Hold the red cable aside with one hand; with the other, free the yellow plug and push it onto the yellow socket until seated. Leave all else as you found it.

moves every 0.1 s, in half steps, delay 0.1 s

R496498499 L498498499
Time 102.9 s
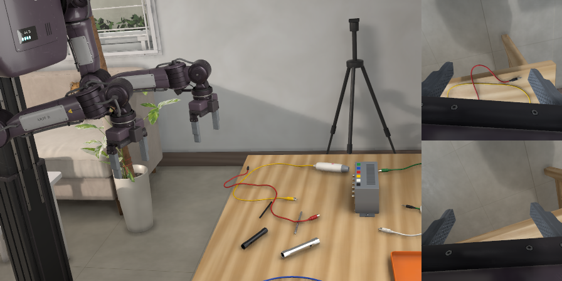C521 R428652601500600500551500586110e339615607 L478666687500600500551500586110e388616704

B502500501
B506501505
B512503509
B518504514
B524505518
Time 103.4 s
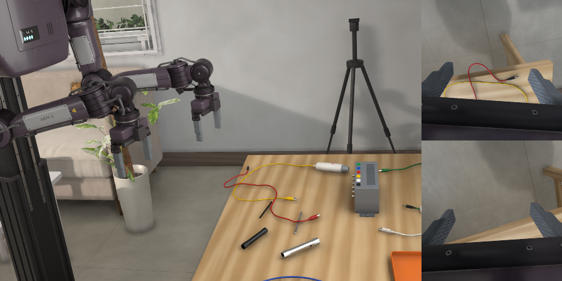C521 R432652602500600500549500587110e343615606 L480666688500600500550500587110e391616703

B530506522
R500500500 B535507526
B539508530
B542510533
B546511535
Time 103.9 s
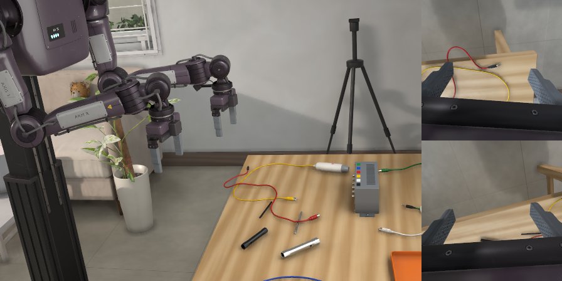C521 R460652606500600500539500592110e371615601 L498666697500600500540500592110e407616703

B549511537
B550511538
B551512539
L496498499 B552512540
B552511540
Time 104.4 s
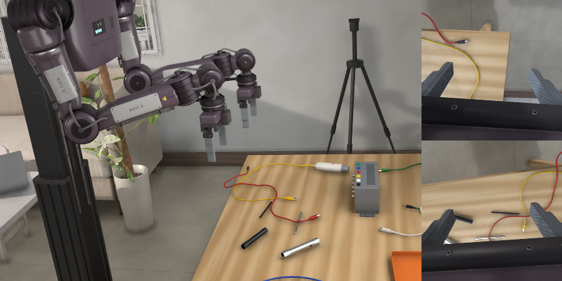C521 R491652616500600500527500596110e400615599 L517666711500600500527500596110e424616704

B551511539
B550511537
B548511536
B544510534
B541509531
